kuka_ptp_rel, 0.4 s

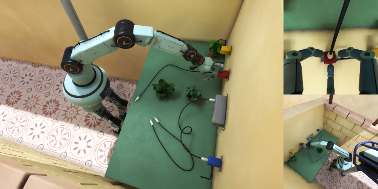R joints -15 56 64 -27 12 -21, 792 196 152, 70 10 -71, 32 84 44, 42, tips 0 -29 133, 25 14 132, -26 15 132. Torso joints 314. Base. Camera 654 -472 1043, -26 42 -87, 95 28 -15

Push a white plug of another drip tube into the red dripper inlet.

PTP_REL {A1 0.28, A2 -1.77, A3 3.35, A4 5.70, A5 -1.52, A6 -5.30}
GRIP(42.1)
SET_middle({middle_x 5.3, middle_y -3.2, middle_z 0.0})
